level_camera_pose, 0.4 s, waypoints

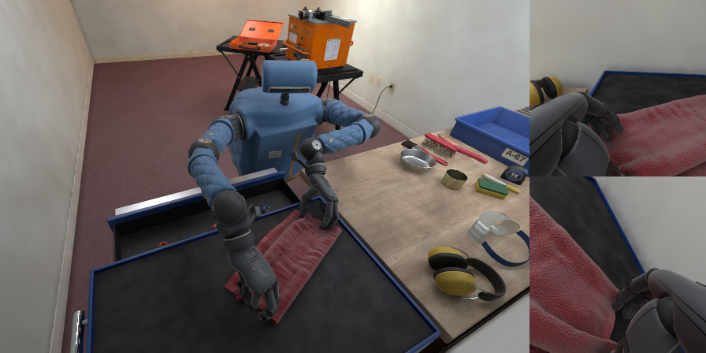R -4 583 270, -15 96 -23, 72 -5 -69, 55, tips 17 11 124, 27 82 125, 6 83 125, -13 40 67. L 162 583 509, -35 78 -51, -74 10 66, 55, tips 17 -11 123, 27 -82 125, 6 -83 124, -13 -40 67. Camera 715, 2 64 77, 100 -3 0
R499646318485596477572495431055t500500500i500500500m500500500r500500500 L541646377465578449426510566055t500500500i500500500m500500500r500500500

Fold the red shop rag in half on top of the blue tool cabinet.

R498643319486596475573493432048t500506500i500495500m500495500 L539643378466578448427513567048t500494500i500505500m500505500
